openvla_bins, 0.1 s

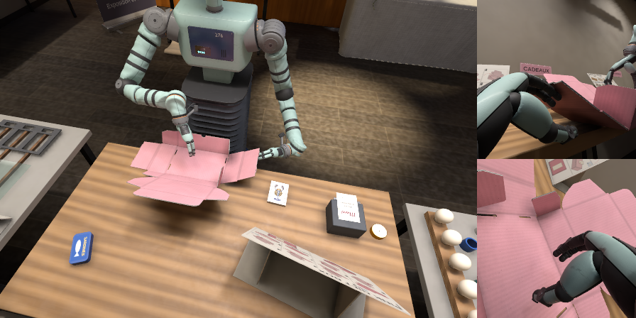R -207 -49 1079, -3 61 79, 35 75 -56, 58, tips 13 5 105, 17 76 106, 4 77 105. L 86 -12 1117, -94 26 20, 19 -9 98, 44, tips 13 -11 104, 18 -68 105, 3 -68 105. Base. Camera 1689, 4 -62 -78

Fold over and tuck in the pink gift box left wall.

132 118 130 126 135 133 172 128 129 128 128 126 128 128 127 128 128 128 128 128 128 128 142 128 128 128 128 128 128 128 128 128 128 128 128
